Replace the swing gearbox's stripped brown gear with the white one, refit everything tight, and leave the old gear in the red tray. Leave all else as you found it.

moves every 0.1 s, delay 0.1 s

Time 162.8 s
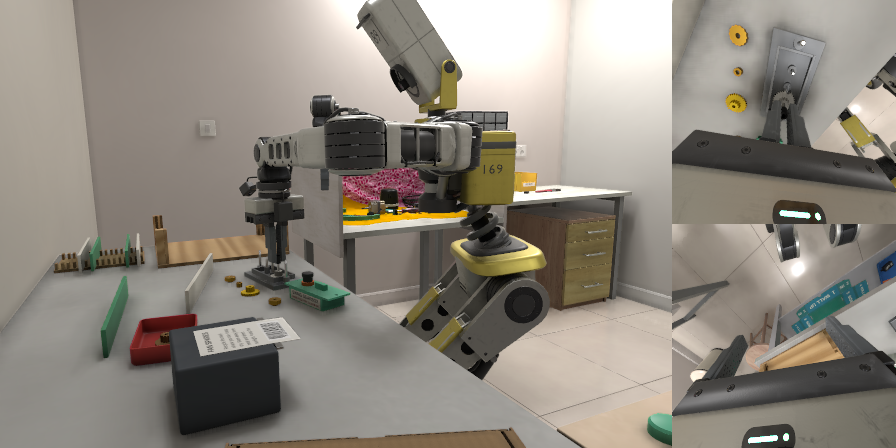C509 R491525574500600500500500400110e507487643 L467554483500600500581500559010e505496422

hold
hold
L500503500
L500506500
L500507500
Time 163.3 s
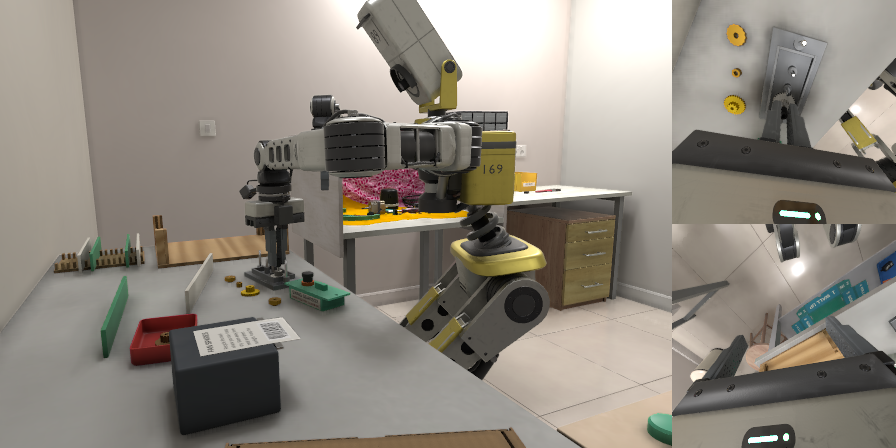C509 R491525574500600500500500400110e507487643 L467555483500600500581500559010e505496422

L500505500
L500503500
hold
hold
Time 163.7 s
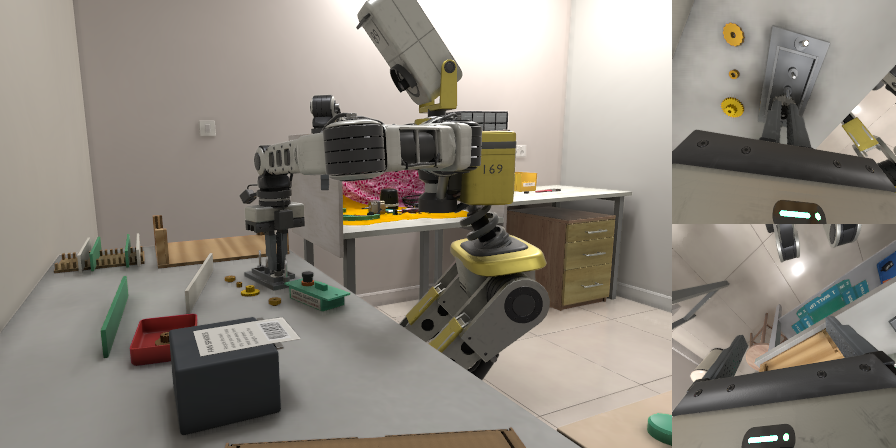C509 R491525574500600500500500400110e507487643 L467557483500600500581500559010e505497422

L500501500500500500512
hold
L500501500
hold
L500496500
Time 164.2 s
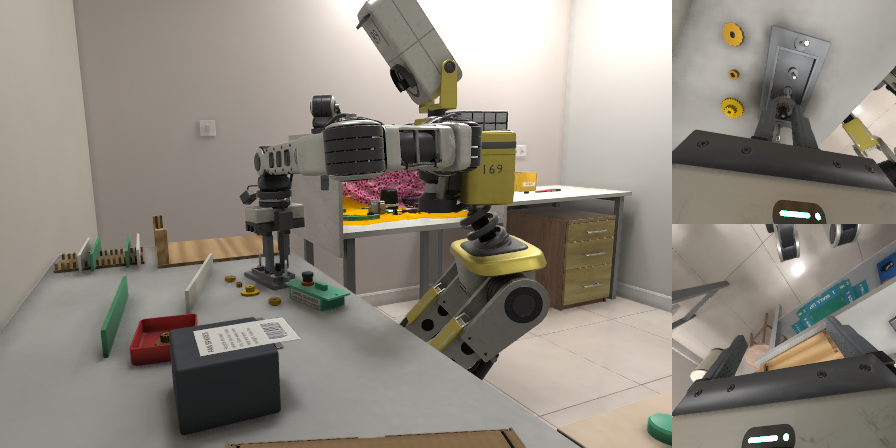C509 R491525574500600500500500400110e507487643 L467558483500600500581500559022e505497422

L500488500
L496482493500500500509
L488481480
L480486468
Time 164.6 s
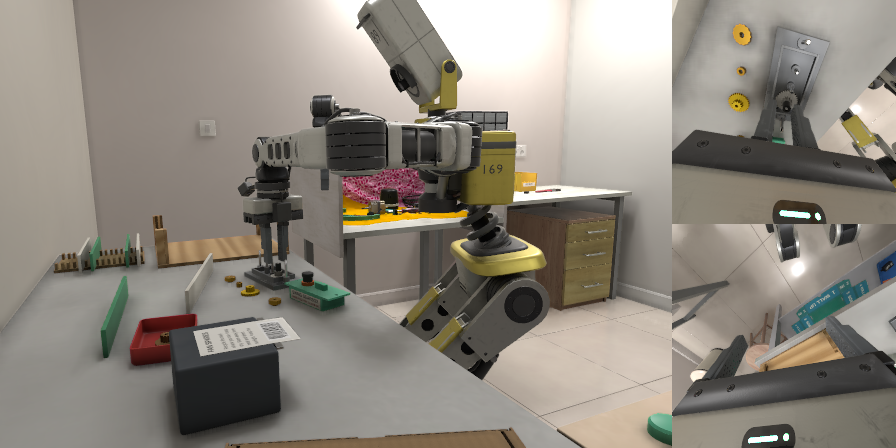C509 R491525574500600500500500400110e507487643 L466552481500600500581500559031e505496421

L475495461
L479506465
L487516478
L494516490
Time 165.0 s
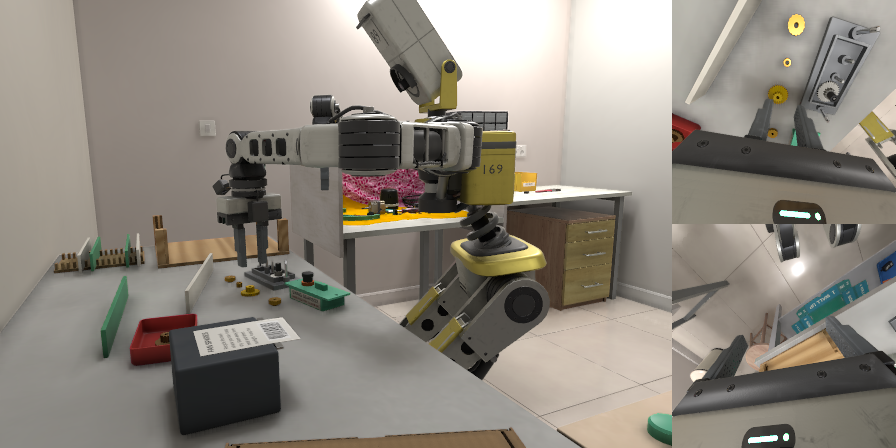C509 R491525574500600500500500400110e507487643 L457552466500600500581500559031e510495417

L498508497
L500502500
hold
hold
L501508502500501500500
